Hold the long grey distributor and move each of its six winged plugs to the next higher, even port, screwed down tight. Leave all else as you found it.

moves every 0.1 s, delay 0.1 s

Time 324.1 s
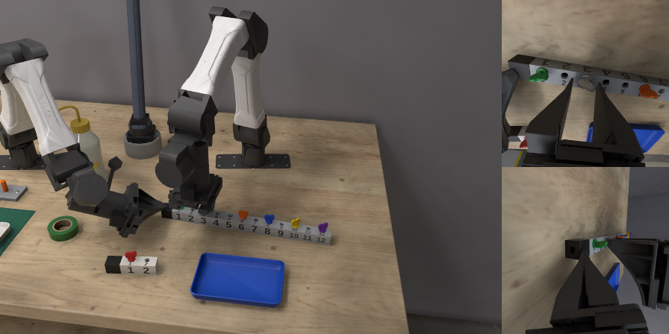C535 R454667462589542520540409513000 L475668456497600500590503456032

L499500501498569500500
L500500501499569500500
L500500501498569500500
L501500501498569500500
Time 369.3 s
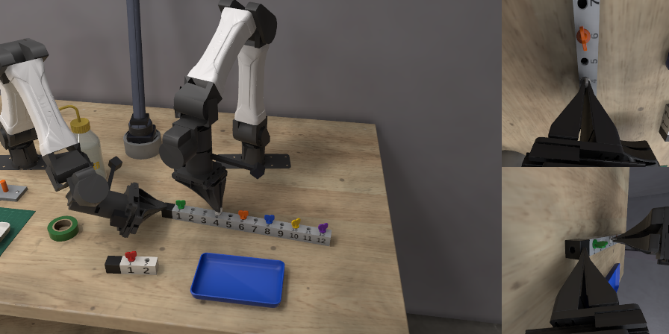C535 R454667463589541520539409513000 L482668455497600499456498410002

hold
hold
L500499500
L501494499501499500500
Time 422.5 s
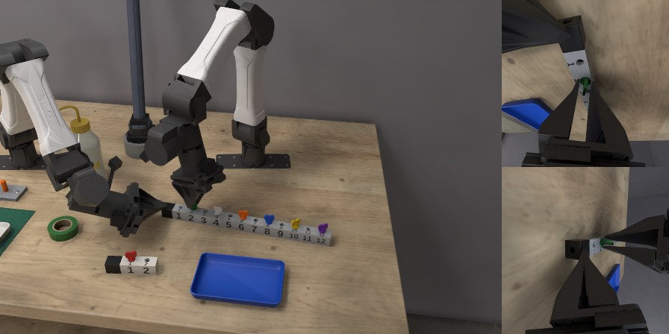C535 R454667463589541520539409513000 L468667458518597485559502581005

L502500500498550500500
L501500500498564500500
L501500500498569500500
L501500500498569500500
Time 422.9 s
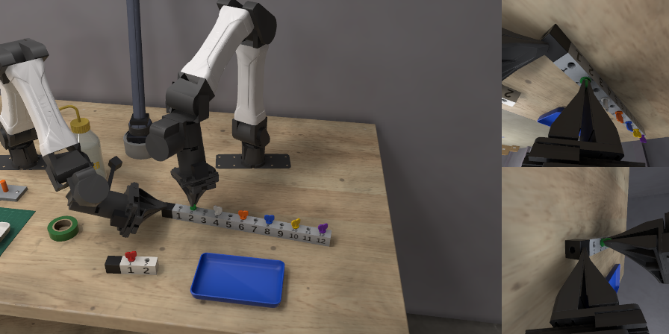C535 R454667463589541520539409513000 L468667458504597476595503530002

L501500500498569500500
L501500500498569500500
L501500500498568500500
L501500500497568500500
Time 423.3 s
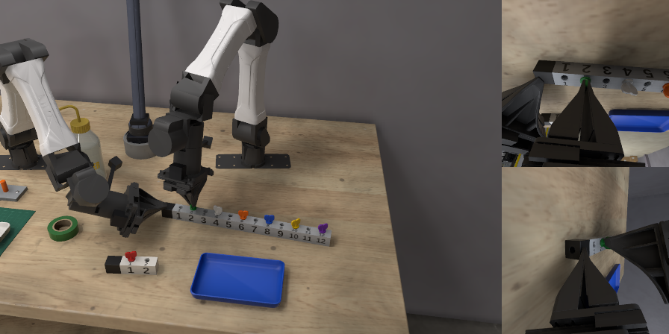C535 R454667463589541520539409513000 L468667458482596480583503444002

L501500500497568500500
L501501500498568500500
L501501499498568500500
L501501499498568500500
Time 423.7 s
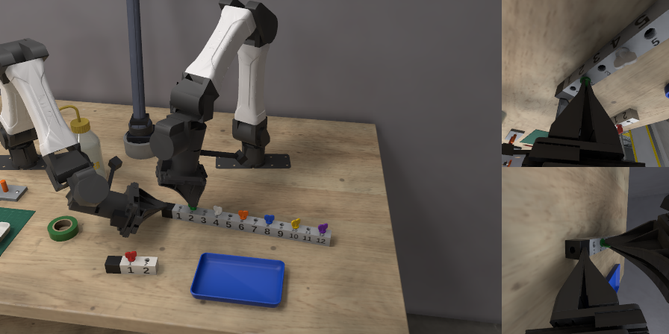C535 R454667463589541520539409513000 L468667458471596498510501400002

L502501498498564500500
L502501499498544500500
hold
L502501499499506499500
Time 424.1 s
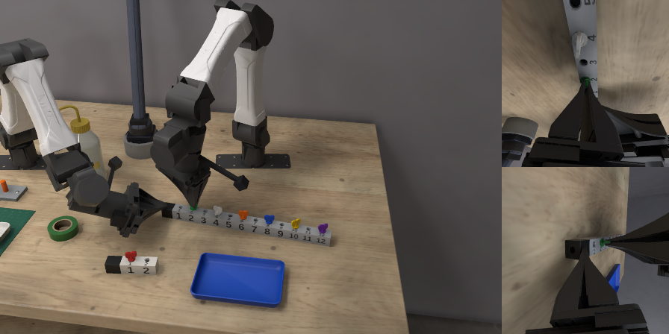C535 R454667463589541520539409512000 L468668458475596515443498418002

hold
hold
L501500499500475499530
L500499499501451498500
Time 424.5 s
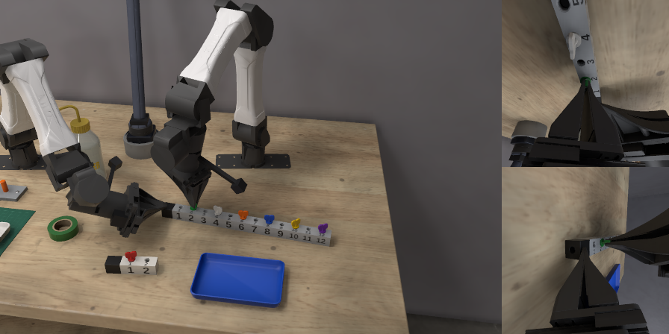C535 R454667463589541520539409512000 L468668458475596516442498419002

L501498500502434498500
L500499500502432499500
L500499501502431500500
L499499500501431500500
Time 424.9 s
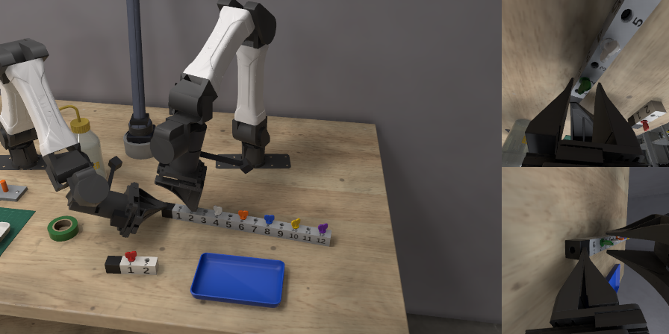C535 R454667463589541520539409513000 L468667458472596498510501401032

L499499500501431500500
L499500500502431500500
L499500499502431500500
L500500499501431500500
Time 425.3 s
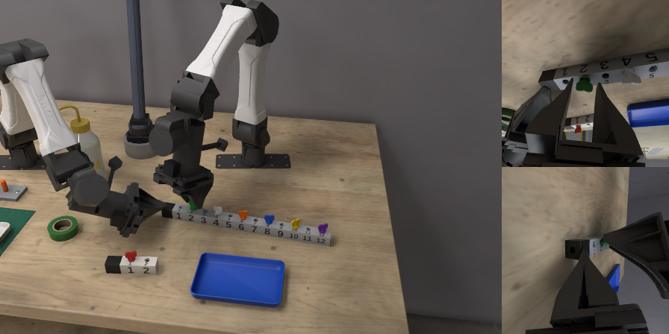C535 R454667463589541520539409512000 L468667459486596478589503455032

L500500499501430500500
L500500500502431500500
L499500500502431500500
L499501501502435499500
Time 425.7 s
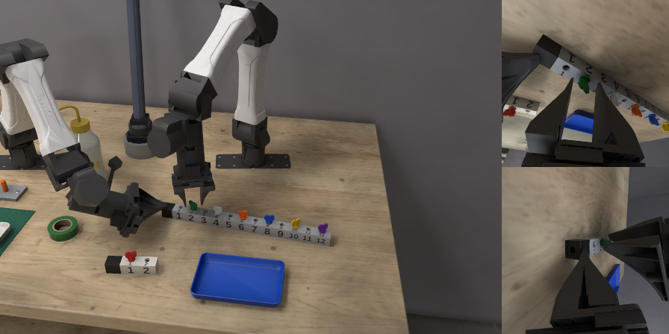C535 R454667463589541520539409512000 L468667458507597477591503542032

L500501500501456499500
hold
L500500500500494500500
hold
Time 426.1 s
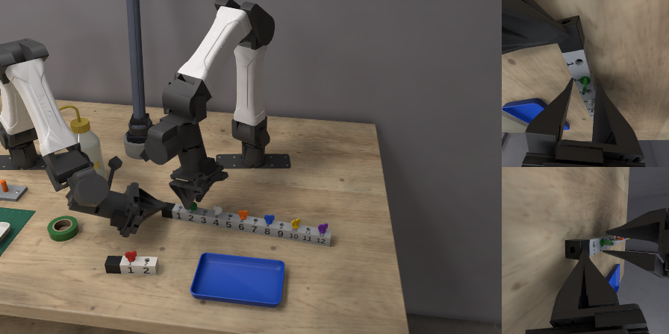C535 R454667463589541520539409512000 L468667458518597485560502580032

hold
L500500500500502500468
L500500500500507500500
L500500499499528500500
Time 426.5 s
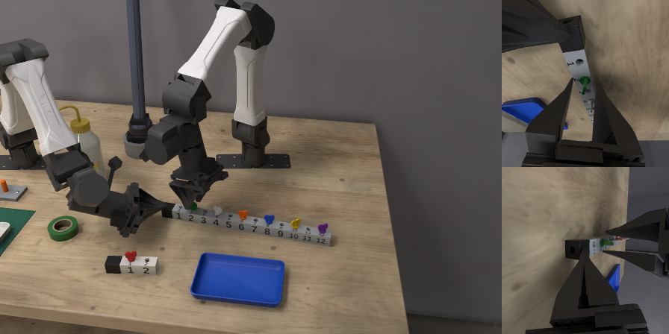C535 R454667463589541520539409512000 L468667459518597485560502580016

L500500499499550500500
L501500500498564500500
L501500500498568500500
L501501500498569500500
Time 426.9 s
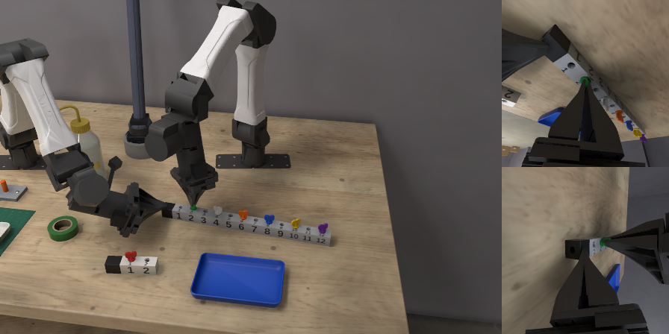C535 R454667463589541520539409512000 L468667458505597476596503529002

L501500499498569500500
L500500499498569500500
L500501499498568500500
L501501499498568501500
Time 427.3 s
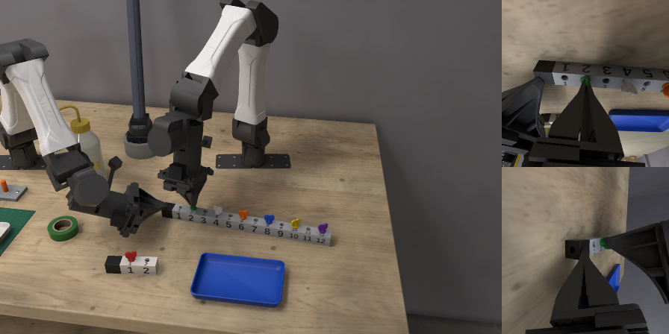C535 R454667463589541520539409512000 L468667458483596479583503445002

L501500499498569501500
L500500499497569501500
L501501499497568500500
L501501498497568500500
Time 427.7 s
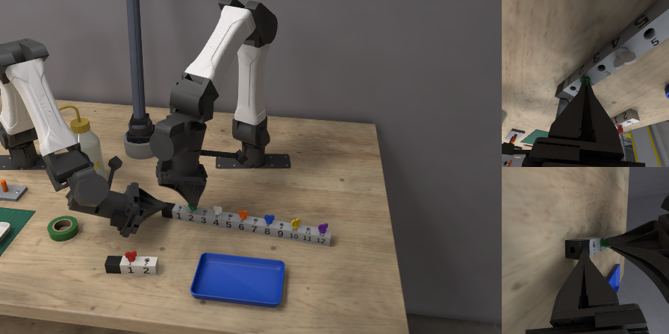C535 R454667463589541520539409512000 L468667458471596498509501400002

L502501498498564500500
L502501498498544500500
L502501498499521499500
hold
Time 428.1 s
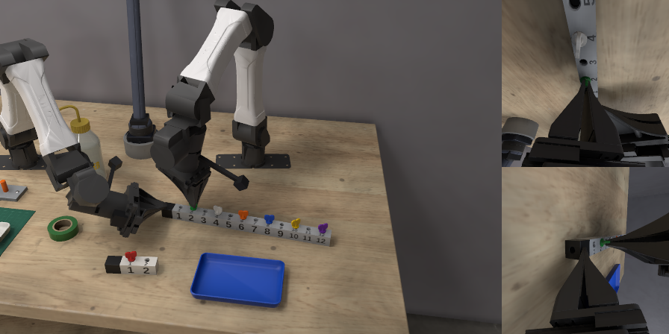C535 R454667463589541520539409512000 L468667458475596515444499417002

hold
L500500499500475499530
L500500499500451499500
L501500499501434498500
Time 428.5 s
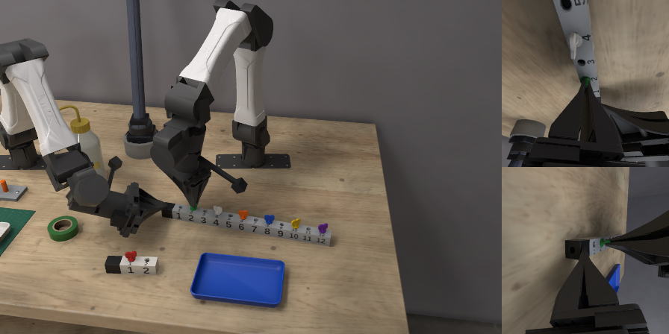C535 R454667463589541520539409512000 L468667458473596512457500410014

L500499499501432499500
L499499500502431500500
L499500500502432500500
L500500500502431500500
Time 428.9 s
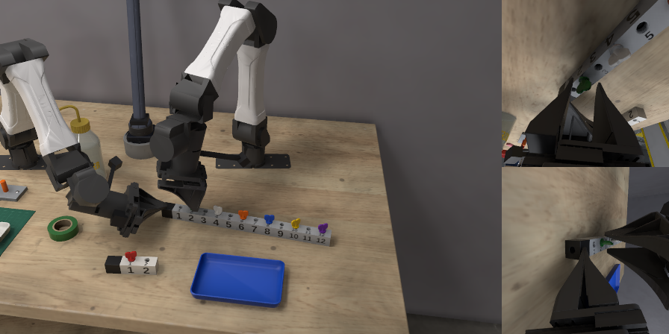C535 R454667463589541520539409512000 L468667458474596490542502409032

L500500499501431500500
L500500499501430500500
L499500499502430500500
L499500500502431500500
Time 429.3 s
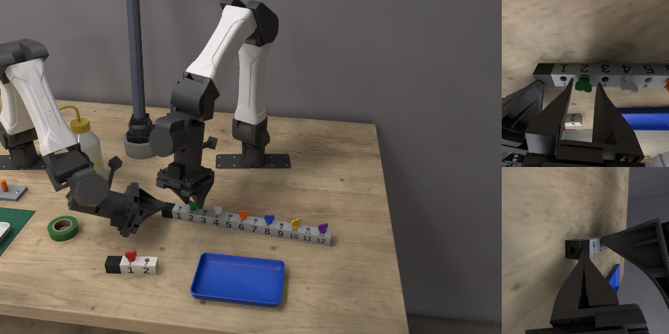C535 R454667463589541520539409512000 L468667458488596476594503466032

L500500500502431499500
L500501500502431499500
L499501500502435499500
L499500500501456500500
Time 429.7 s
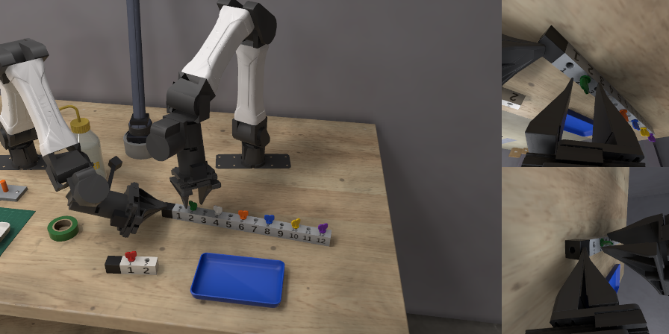C535 R454667463589541520539409512000 L468668458513597480579502561032

L500500500500479500500
hold
hold
L501500500500502499468
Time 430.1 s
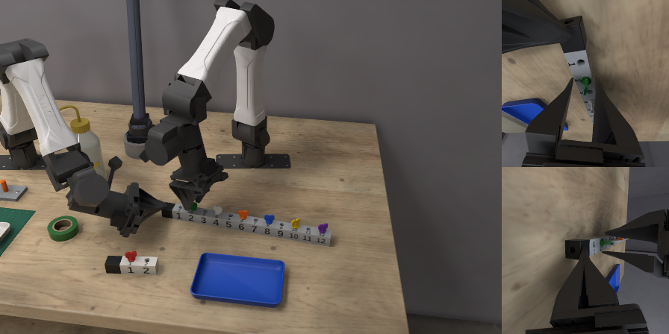C535 R454667463589541520539409512000 L467667458517597485559502581032

L501500500500507499500
L501500500499527500500
L501500499499549500500
L501500499498564500500
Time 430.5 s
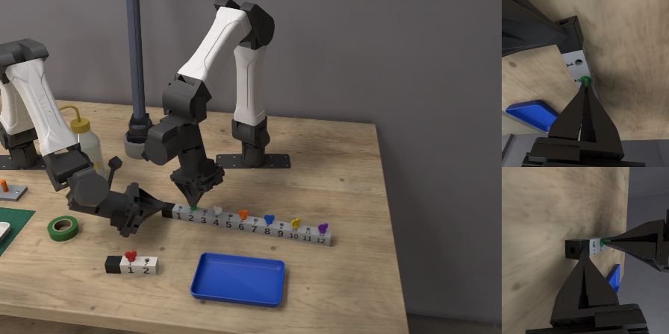C535 R454667463589541520539409512000 L468667458514597481574502567002

L501500500498568500500
L501500500498569500500
L501500500498569500500
L501501500498569500500
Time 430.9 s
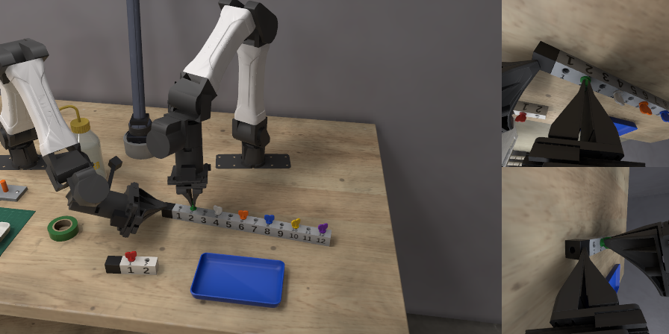C535 R454667463589541520539409512000 L468667458494597475599503486002

L501501500498568500500
L500500500498568500500
L500500500498569500500
L501501499498568500500
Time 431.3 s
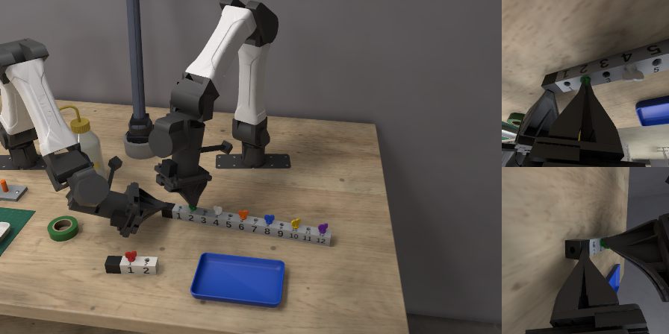C535 R454667463589541520539409512000 L468667458475596487552502414002

L501501499498568501500
L501501499498568500500
L502501498497565500500
L502501498498544500500
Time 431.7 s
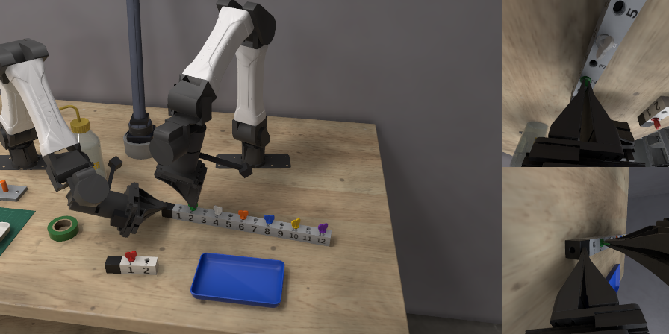C535 R454667463589541520539409512000 L468668458472596507477500403002

L502501498499521500500
hold
hold
L501500499500476498530
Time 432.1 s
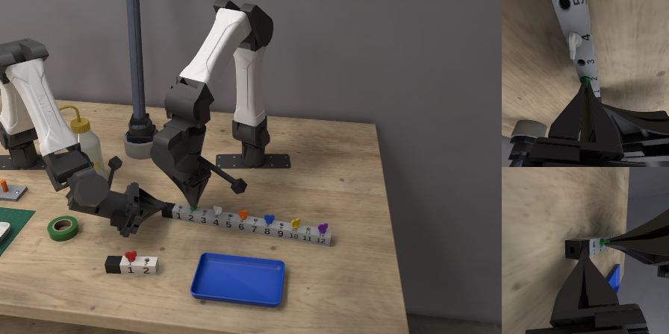C535 R454667463589541520539409512000 L468668458475595516442499418002

L500499499500451498500
L500499499501435499500
L500499499501431499500
L500500500502432500500
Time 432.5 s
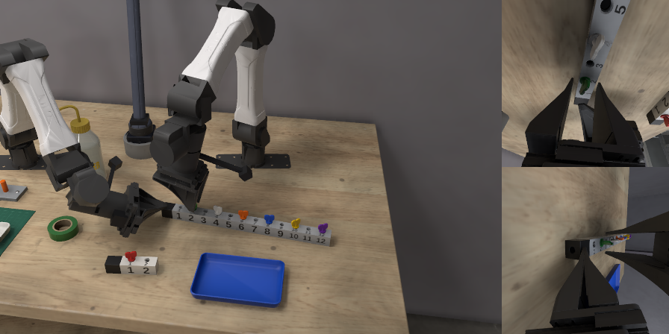C535 R454667463589541520539409512000 L468667458471596501499501400032

L500500500502432500500
L500500500502432500500
L500500499501431500500
L500499499501431499500
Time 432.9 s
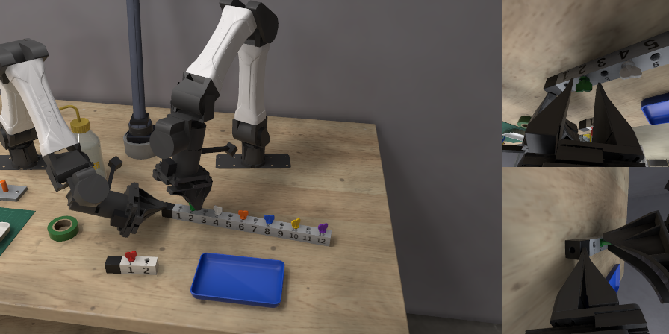C535 R454667463589541520539409512000 L468667458481596481577503436032

L499499500502430500500
L499500500502431500500
L500500500502431500500
L500500500502431499500
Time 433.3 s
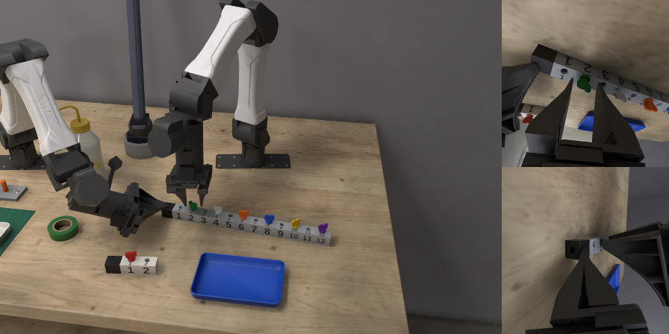C535 R454667463589541520539409512000 L468667458502597476598503521032

L499500500502435499500
L500501500501456499500
L500501500500479499500
hold
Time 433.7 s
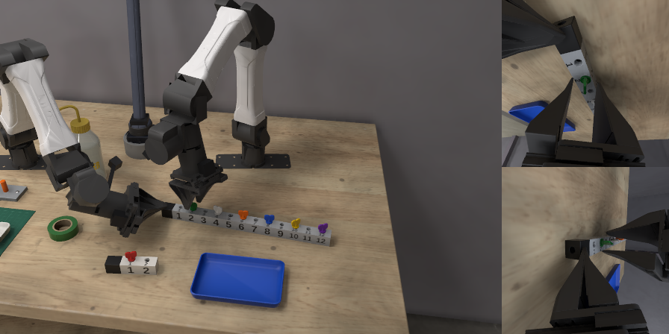C535 R454667463589541520539409512000 L468667458518597485560501580032

hold
L500500500500502500468
L500500500500507500500
L501501499499527500500
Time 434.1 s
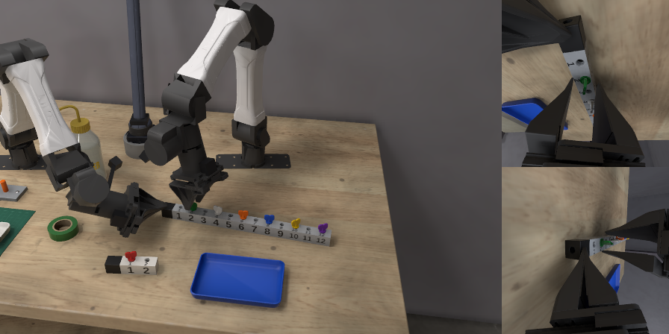C535 R454667463589541520539409512000 L468667458518597485559501581028

L502501499498549500500
L501501499498563500500
L501501499498567500500
L501501499498567500500
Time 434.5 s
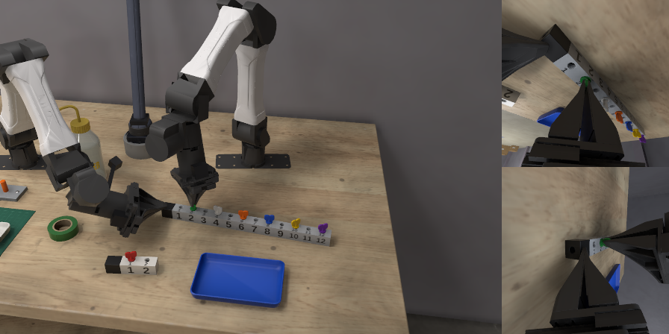C535 R454667463589541520539409512000 L468668458505597476595503531002

L500502499498567500500
L500502499498567500500
L501502499498568500500
L501502499497568501500
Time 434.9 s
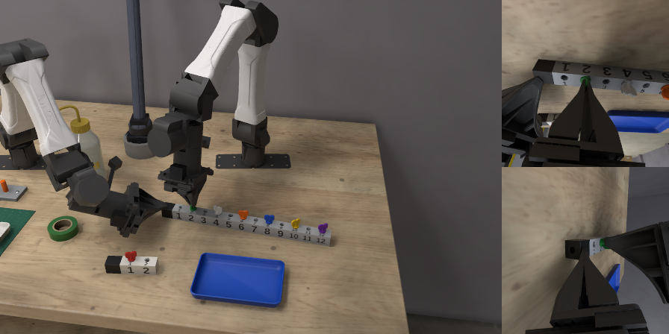C535 R454667463589541520540409512000 L468668458484596479585503447002

L500502499497567501500
L500502500498567500500
L500502499498567500500
L501502499498567500500
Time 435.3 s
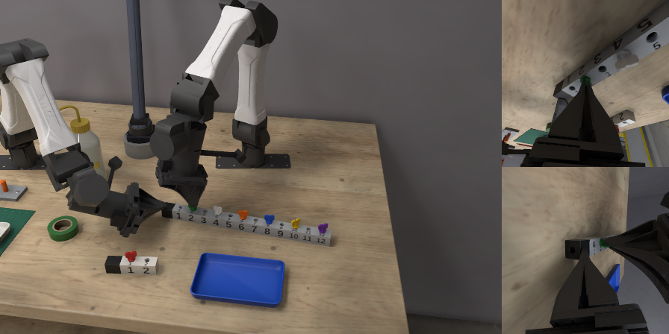C535 R454667463589541520540409512000 L468668458472596497515501401002

L501503499498565500500
L501503499498552500500
L501503499498536500500
L501502499499520500500
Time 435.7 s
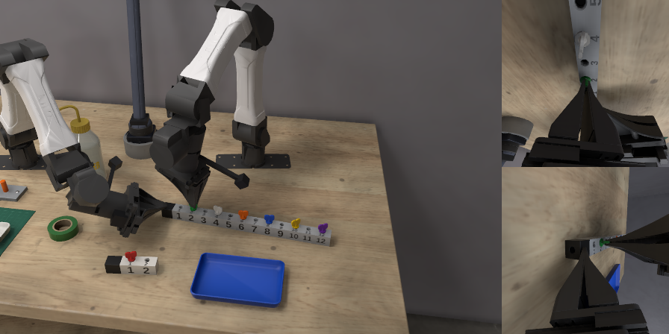C535 R454667463589541520540409512000 L468668458475596515444499417002

hold
hold
L501501499499501499537
R491525497 L501499499499499499500
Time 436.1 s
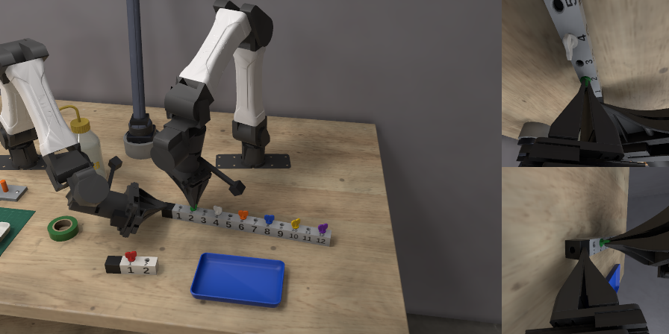C535 R454667463589541520540409512000 L468668458476596517437499422002

R493518498500504509500 L502491499499497498500
R495511499500503505500 L503481499498496497500
R497501500500501503500 L505473498497495496500
R499492501500500501500 L508470497497494495500
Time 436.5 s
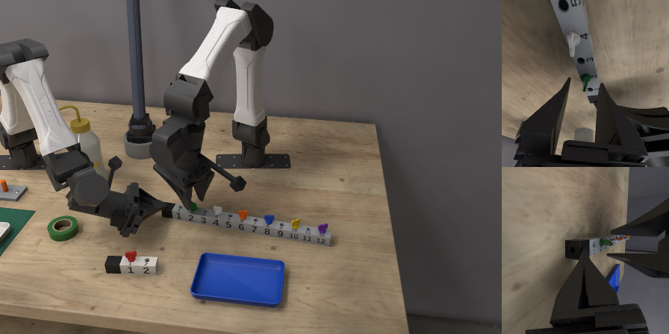C535 R454667463589541520539409513000 L468665458478596516440499420039

R498486500 L511469497497493494500
R495482498 L514470497497493494500
R493481499 L519472497497492494500
R491481498 L522476497497492494500
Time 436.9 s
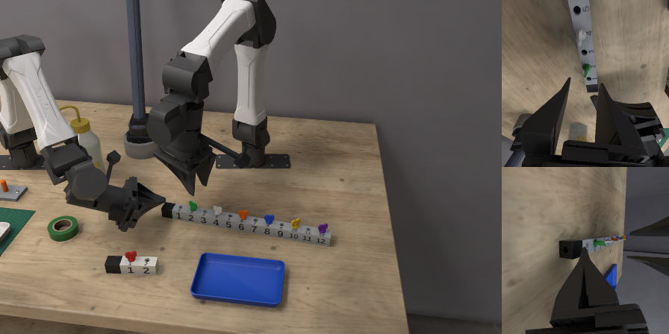C535 R453661463589541521539409513000 L473652457484598510447500415039

R490482498 L524480496497492493500
R489483498 L524484495497492493500
R490485498 L523488495497492494500
R492488498 L522492496497493495500
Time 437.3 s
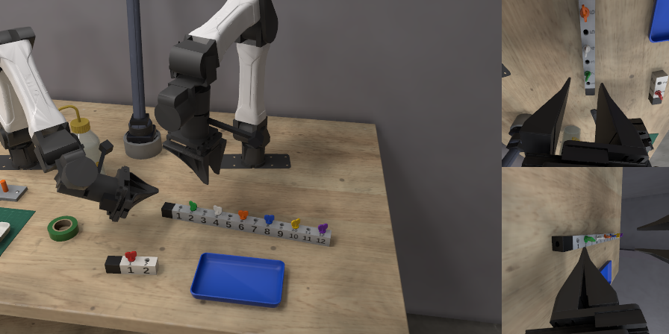C535 R449654462589542520540409513000 L481645455492600504456500410039

R495491499 L519495497498494496500
R497493500 L515497497498495496500
R499495500 L509498498
hold
